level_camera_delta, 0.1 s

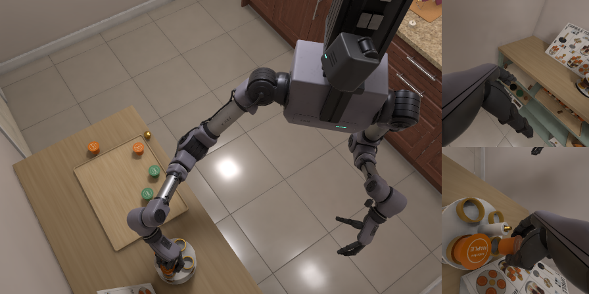R -158 1451 343, -12 84 -53, 98 1 -21, 36, tips 15 21 124, 23 72 126, 5 72 125, -12 42 56, -28 40 51. L 457 1406 445, -70 69 16, -2 -23 97, 96, tips 15 12 123, 26 -105 124, 5 -106 125, -16 -106 122, -40 -102 103. Base. Camera 1614, 2 87 50, 100 -2 0

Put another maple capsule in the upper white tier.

R500513500501497500485t501514497i499493499m500493498r500499501l500500500 L500500500500500500500 B500500500
